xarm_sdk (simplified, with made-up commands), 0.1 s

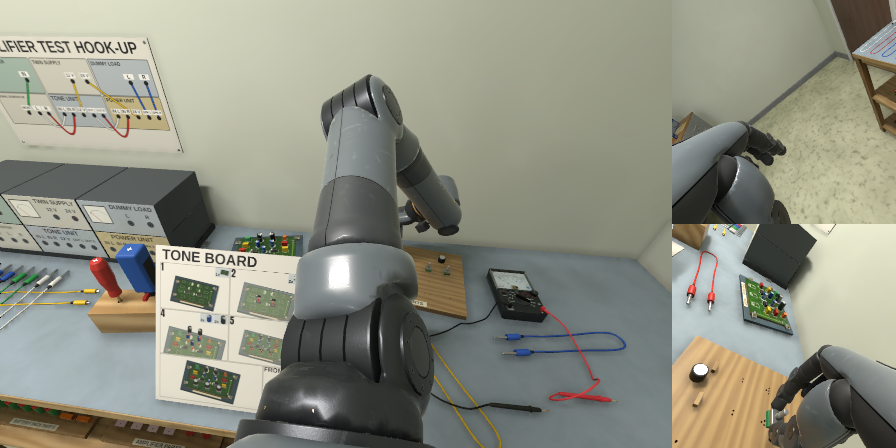R 4 -732 82, 4 -1 -100, 90 -43 4, 2, tips 15 34 124, 25 60 125, 6 44 65, -13 41 58. L 557 241 384, 0 0 -100, -100 0 0, 96, tips 17 13 122, 29 -106 123, 6 -107 125, -18 -107 121. Base. Head -83 35. Camera 61 -88 607, 10 -81 -58, -99 -12 0
right.set_servo_cartesian([3.8, -731.6, 82.1, 177.6, -0.6, 64.8])
right.set_gripper_position(15)
right.move_thumb(15.1, 33.7, 123.6)
right.move_index(24.6, 59.6, 124.8)
right.move_middle(5.6, 44.1, 65.0)
right.move_ring(-13.4, 41.4, 57.6)
left.set_servo_cartesian([556.5, 241.4, 383.5, 180.0, 0.0, -90.0])
left.set_gripper_position(850)
left.move_thumb(16.9, 12.7, 121.9)
left.move_index(29.1, -106.0, 123.5)
left.move_middle(5.6, -106.9, 124.6)
left.move_ring(-18.0, -107.0, 121.0)
base.move(0.0, 0.0, 0.0)
head.move(-83.1, 35.5)

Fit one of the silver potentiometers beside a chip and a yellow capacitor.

right.set_servo_cartesian([55.8, -729.4, 86.4, 177.5, -0.7, 67.5])
right.set_gripper_position(0)
right.move_thumb(18.3, 47.1, 119.7)
right.move_index(23.8, 46.0, 120.0)
right.move_middle(5.6, 44.6, 63.9)
right.move_ring(-13.3, 41.4, 57.4)
left.set_servo_cartesian([556.0, 241.7, 383.7, 180.0, 0.0, -90.0])
head.move(-82.9, 35.5)
